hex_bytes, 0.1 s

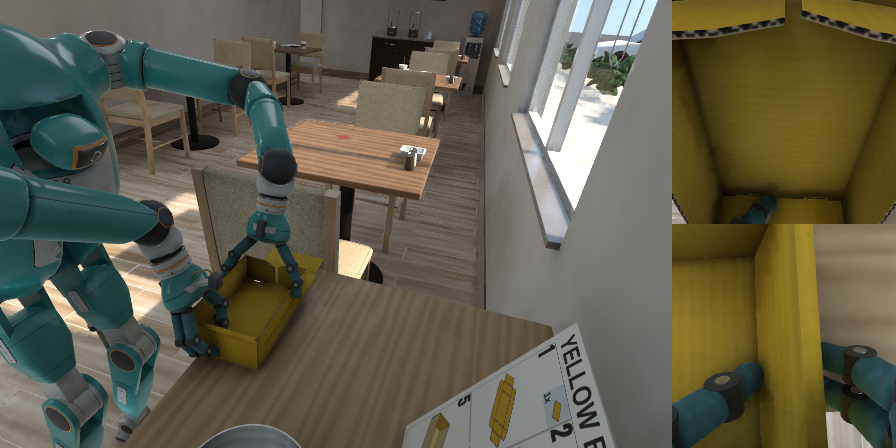R -179 527 509, 40 90 -14, -31 -1 -95, 26, tips 0 -20 144, 12 23 146, -12 23 146. L -121 498 640, -12 94 -32, 95 1 -32, 126, tips 0 80 142, 12 -79 143, -12 -78 144. Base. Camera 553, 3 48 87, 100 -6 0

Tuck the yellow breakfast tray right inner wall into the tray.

800800800800800800EFB8008127F88007ED7F98007ED7FA800800800800800800000800800800800800800800800800800800800
